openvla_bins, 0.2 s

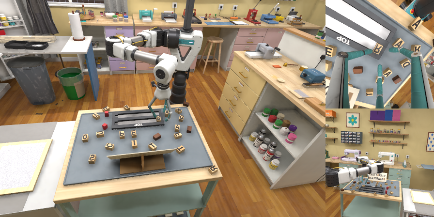R -7 39 995, -5 72 69, 99 -8 15, 61, tips 0 -33 200, 35 20 200, -33 19 199. Base. Camera 721, 6 -77 -63

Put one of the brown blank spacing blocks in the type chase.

165 137 119 120 147 147 82 128 128 128 127 127 128 130 127 128 128 128 128
